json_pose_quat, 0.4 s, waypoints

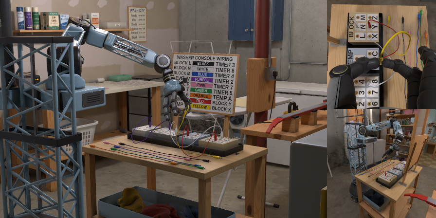R 664 -218 188, -10 -51 -85, -98 19 1, 3, tips 0 -16 159, 30 95 176, 0 11 162, -30 94 176. Base. Camera -1437 -1426 607, 83 53 -16, 53 -85 -1
{"arm": {"position": [0.664, -0.218, 0.188], "rotation": [0.211, 0.613, -0.742, 0.171], "gripper": 0.003, "thumb": [0.000, -0.016, 0.159], "index": [0.030, 0.095, 0.176], "middle": [0.000, 0.011, 0.162], "ring": [-0.030, 0.094, 0.176]}, "base": [0.000, 0.000, 0.000]}

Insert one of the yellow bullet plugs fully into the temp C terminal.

{"arm": {"position": [0.700, -0.258, 0.147], "rotation": [0.299, 0.598, -0.696, 0.262], "gripper": 0.000, "thumb": [0.000, 0.007, 0.142], "middle": [0.000, -0.025, 0.132], "ring": [-0.030, 0.095, 0.176]}}
